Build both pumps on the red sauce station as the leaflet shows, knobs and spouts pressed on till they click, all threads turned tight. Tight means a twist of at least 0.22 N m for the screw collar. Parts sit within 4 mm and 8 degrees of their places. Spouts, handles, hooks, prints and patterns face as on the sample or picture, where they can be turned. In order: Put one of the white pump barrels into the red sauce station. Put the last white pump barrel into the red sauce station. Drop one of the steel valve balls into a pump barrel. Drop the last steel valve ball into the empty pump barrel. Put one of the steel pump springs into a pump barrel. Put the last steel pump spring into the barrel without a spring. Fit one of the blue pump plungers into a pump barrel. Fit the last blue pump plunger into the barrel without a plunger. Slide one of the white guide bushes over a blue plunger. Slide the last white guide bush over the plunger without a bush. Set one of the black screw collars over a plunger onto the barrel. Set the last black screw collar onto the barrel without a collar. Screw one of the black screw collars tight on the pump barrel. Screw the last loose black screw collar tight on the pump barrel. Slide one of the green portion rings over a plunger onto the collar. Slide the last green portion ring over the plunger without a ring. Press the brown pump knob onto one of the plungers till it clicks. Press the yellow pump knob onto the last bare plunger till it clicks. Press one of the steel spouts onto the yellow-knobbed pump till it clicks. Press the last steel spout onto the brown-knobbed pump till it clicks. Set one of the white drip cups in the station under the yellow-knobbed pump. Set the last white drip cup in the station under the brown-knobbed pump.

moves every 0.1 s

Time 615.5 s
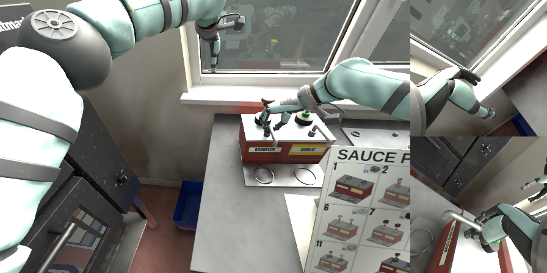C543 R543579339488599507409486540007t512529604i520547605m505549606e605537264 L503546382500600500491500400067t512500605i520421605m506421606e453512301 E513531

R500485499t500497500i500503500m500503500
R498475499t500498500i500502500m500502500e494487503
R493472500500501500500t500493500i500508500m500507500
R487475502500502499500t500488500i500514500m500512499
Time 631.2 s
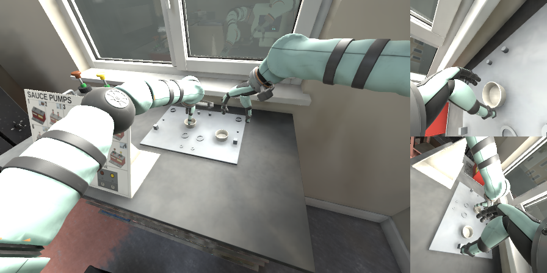C543 R518571347500600500424500565067t513499604i520579605m505579605e582522275 L475605394480598497512499401067t512500605i520421605m506421606e450540309 E513531

L503514498
L502515497
L500511497t500499500i500503500m500502500
L500505497t500497500i500505500m500504500
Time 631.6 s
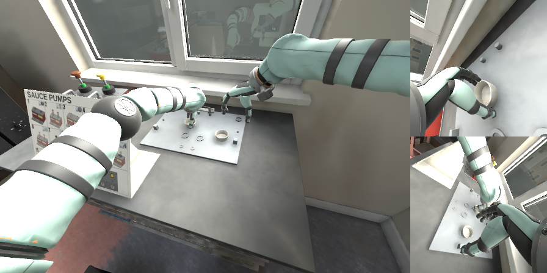C543 R518571347500600500424500565067t513499604i520579605m505579605e581522275 L475612394480598497512499401066t512500605i520421605m506421606e451544309 E513531

Li500505500m500504500
Lt500497500i500505500m500504500
L500498498500501500500t500497500i500505500m500505500
Lt500497500i500505500m500505500
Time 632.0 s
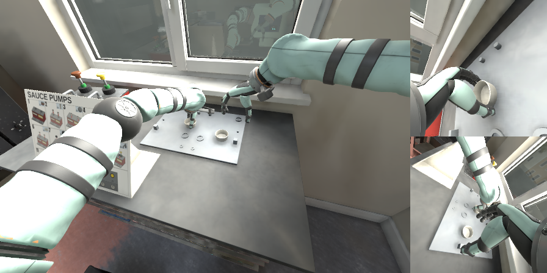C543 R518571347500600500424500565067t513499604i520579605m505579605e582522275 L476612394480598497511499401056t512496605i520429605m506427606e451545310 E513531

Lt500497500i500505500m500505500
L499498497500499500500t500497500i500505500m500505500
Lt500497500i500505500m500505500
Lt500502500i499500500m500506500
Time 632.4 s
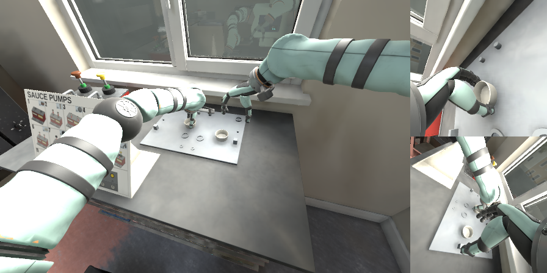C543 R518571347500600500424500565067t513499604i520579605m505579605e582522275 L476612394480598497512499401050t513495605i520433605m506432606e452545309 E513531

Lt500499500i500501500m500501499
L500495498t500493500i500502500m500502499
L500484498t501487500i500505500m500503499
L499471497
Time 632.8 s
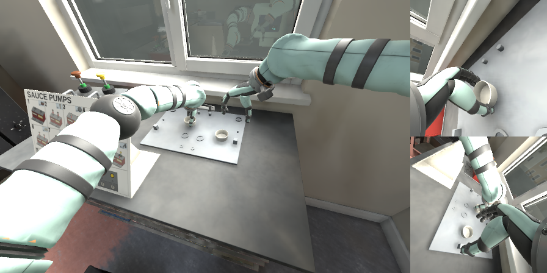C543 R518571347500600500424500565067t513499604i520579605m505579605e581522275 L476608394480598497512499401048t513493605i520433606m506433605e451543309 E513531

L499458496t501489499i499506499m500505499
L500448495i499507499m500506499
L501444493t500490499e498472495
R500499499500501500500 L502444492e499472493
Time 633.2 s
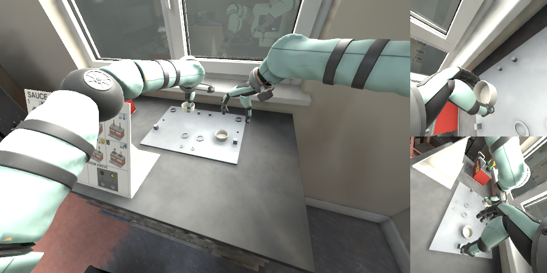C543 R518571347500600500424500565067t513499604i520579605m505579605e582522275 L476586392480598497512499401047t513493604i520434605m506433605e448531308 E513531

R498502504500504500500 L503448490500502500500e497474492
R496505510500508500500 L503453488500506500500
R494506514501513500500 L504454486500511500500
R493511516501516500500 L504459482500516500500
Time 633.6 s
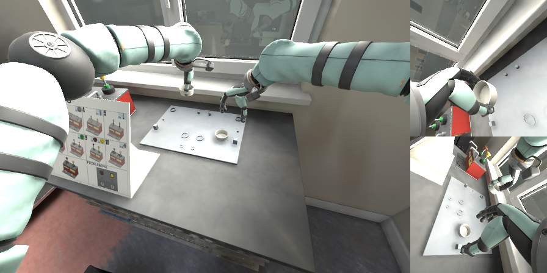C543 R517573351499600499432500574067t513499604i520579605m505579605e577521276 L477568388480598499503500400047t513493604i520434605m506433605e442517304 E513531

R493511517500517500500 L505461480500518500500
R493512517500518500500 L505466479499518500500
R494512516501518500500 L505474481499515500500
R495512514501518500500 L505482485500510500500
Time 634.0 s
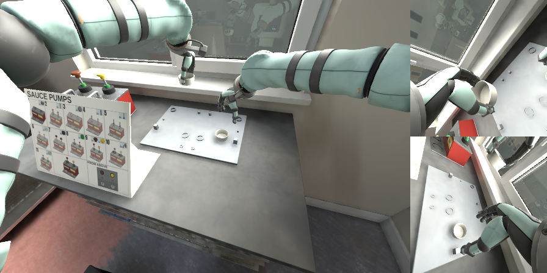C543 R514579359499600499454500589067t513499604i520579605m505579605e567522279 L480554381480598504477500403047t513493604i520434605m506433605e433509300 E513531

R496513512501518500500e471504505 L503491491500506500500e498496498
R496514512501518500500e469505505 L501496496
R496517512501518499500e470513505 L501498498
R495521511500518500500e471520505
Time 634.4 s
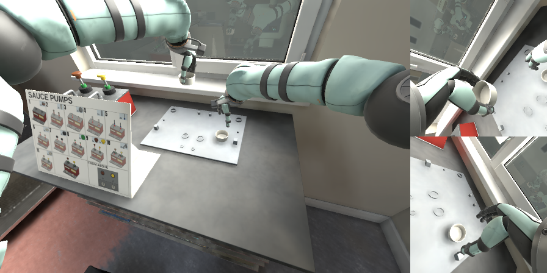C543 R512588366499600499483500599067t513499604i520579605m505579605e555525281 L481552379481598505472500404047t513493604i520434605m506433605e432508299 E513531

R496522510500518500500
R497524508501517499500
R497525505501517500500
R499525502501517500500
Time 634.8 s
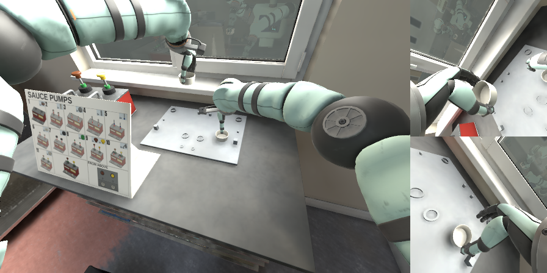C543 R510599370499600499510501600067t513499604i520579605m505579605e544534283 L481552379481598505472500404047t513493604i520434605m506433605e432508299 E513531

R500520500501514500500
R500515499501510500500e490527500
R501508498
hold
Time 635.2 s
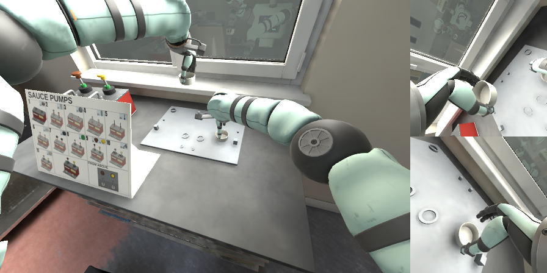C543 R510605371499600500522500598067t513499604i520579605m505579605e539543283 L481552379481598505472500404047t513493604i520434605m506433605e432508299 E513531

hold
hold
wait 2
R502498496
L502499499
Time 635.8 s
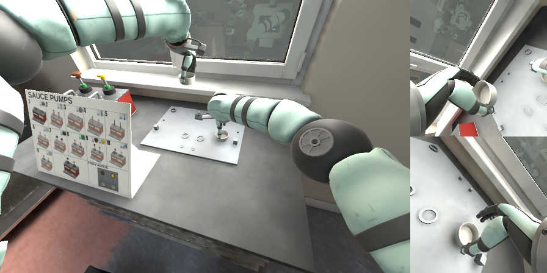C543 R510605370499600500522500598067t513499604i520579605m505579605e540542283 L481552379481598505472500404047t513493604i520434605m506433605e432508299 E513531

hold
L501498498
R501498497
hold
R501502497
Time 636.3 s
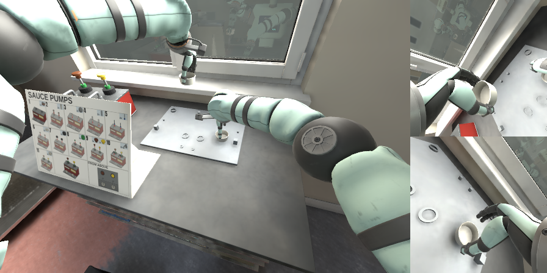C543 R510605370499600500522500598067t513499604i520579605m505579605e540542283 L481553379481598505472500404047t513493604i520434605m506433605e432508299 E513531

R502510497
R502514497
R501513498
R501508498t500507500i500495500m500495500
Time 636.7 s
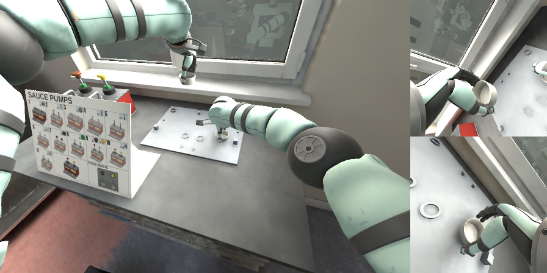C543 R510611370499600500521500598067t513499604i520579605m505579605e539546283 L481553379481598505472500404047t513493604i520434605m506433605e432508299 E513531

hold
Rt500507500i500495500m500495500
R501498496500501500500t500506500i500495500m500495500
Rt499506500i500495500m500495500
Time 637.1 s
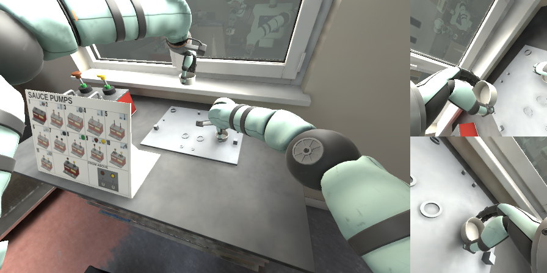C543 R510612370499600500522500597053t513507604i520572605m505572605e539547283 L481552379481598505472500404047t513493604i520434605m506433605e432508299 E513531

Rt499505500i500495500m500495500
Rt499500500i500495500m501500500
Rt500503500i500499500m500499500
Rt501508500i500498500m500497500
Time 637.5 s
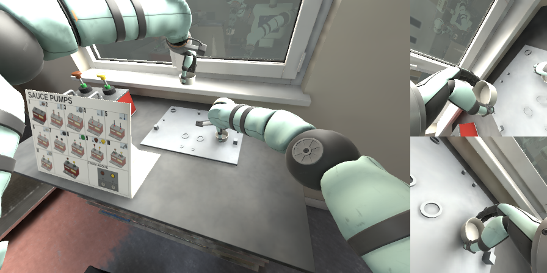C543 R510612370499600500522500597051t512507604i520569605m505571605e539547283 L481553379481598505472500404047t513493604i520434605m506433605e432508299 E513531

Rt501513500i500497500m500495500
Rt501513499i500496500m500495499
R502491497i499494500m500494499
R502480497m500493499
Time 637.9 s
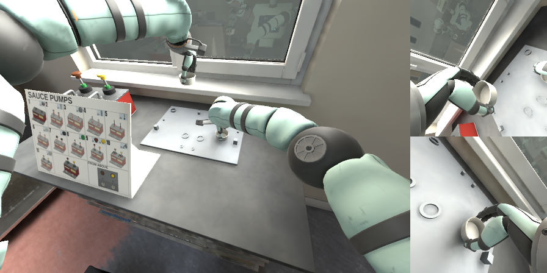C543 R510610370499600500522500597049t513510605i520570606m505571605e539546283 L481553379481598505472500404047t513493604i520434605m506433605e432508299 E513531

R499472492
R494469482
R488469470500504500500e508461496
R484472460499510500500e505463492
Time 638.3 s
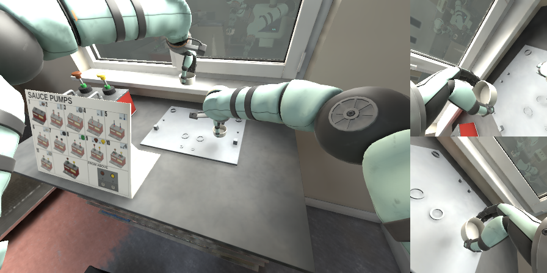C543 R506598361499600501527500596049t513510604i520570606m505571605e543531282 L481552379481598505472500404047t513493604i520434605m506433605e432508299 E513531

R482475455499513500500e498466490
R482478454500513500500
R481479453500512500500e492472487
R481480453499511500500e493480490
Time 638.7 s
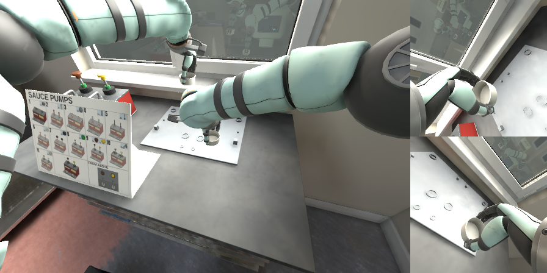C543 R499590344499600501542499591049t513510604i520570606m505571605e541514276 L481553379481598505472500404047t513493604i520434605m506433605e432508299 E513531

R484482459499509500500e496487493
R488485468499507500500e498494497
R492490479499505500500e498500500
hold
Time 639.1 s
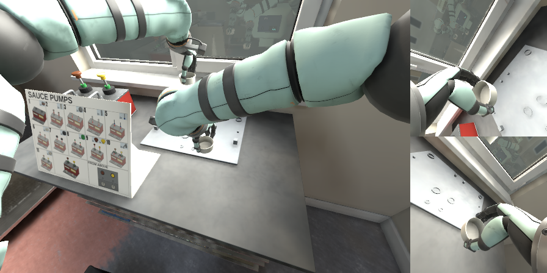C543 R493583330499600501552499585049t513510604i520570606m505571605e540509273 L481552379481598505472500404047t513493604i520434605m506433605e432508299 E513531

hold
hold
R501499498
hold
R500498498e506509506
